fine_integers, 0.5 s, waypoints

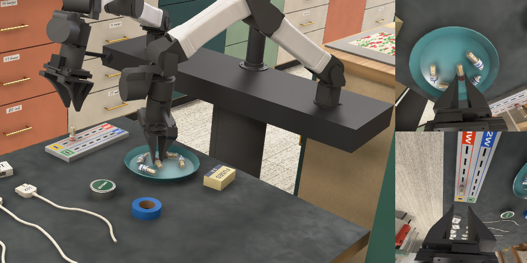R 573 -114 108, 32 1 -95, -3 100 0, 32. L 510 102 21, -4 -14 -99, 84 -54 4, 15. Camera 1528 945 697, -74 -53 -41, -61 79 8
57313,-11423,10783,-419,28163,70,3219,50967,10249,2060,26640,14539,-1598,1496

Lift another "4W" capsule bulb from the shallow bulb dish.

57324,-11347,10788,-726,28139,55,3219,49786,12236,5390,23589,19005,-2964,1069
